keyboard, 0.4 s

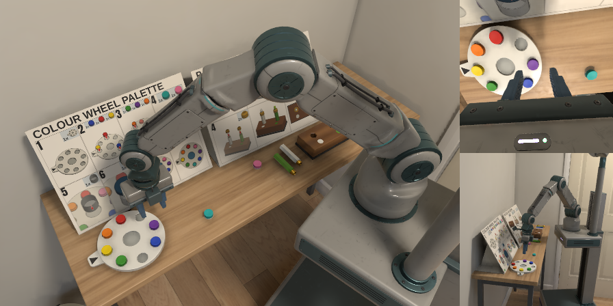R -195 803 542, -3 100 4, 84 0 54, 44. Base. Camera 893, 0 74 67, 100 0 0

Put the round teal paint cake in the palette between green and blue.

> d87 f4 w23 k1 l1
